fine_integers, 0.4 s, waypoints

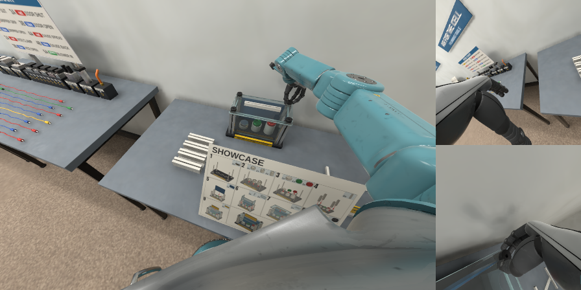R 580 -564 966, 0 0 -100, -12 -99 0, 20, tips 14 27 124, 24 60 125, 6 64 125. L 423 377 1213, 0 0 -100, -100 0 0, 96, tips 15 12 123, 21 -106 124, 4 -106 125. Base. Head -20 52. Camera 127 -25 1391, 58 -21 -79, -34 -94 0
57956,-56403,96560,-31344,1931,-2,2010,1353,2695,12438,2430,5999,12502,556,6411,12507,42342,37750,121267,22189,-22198,10,9600,1519,1203,12308,2117,-10568,12423,411,-10621,12529,0,0,0,-3467,9064

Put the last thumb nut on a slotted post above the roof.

57920,-56561,96490,-31403,-470,2,2786,1343,2211,12460,2433,6487,12489,553,6904,12511,42337,37727,121259,22190,-22199,4,9600,1519,1203,12308,2117,-10568,12423,411,-10621,12529,-9,-10,-2,-3460,9062
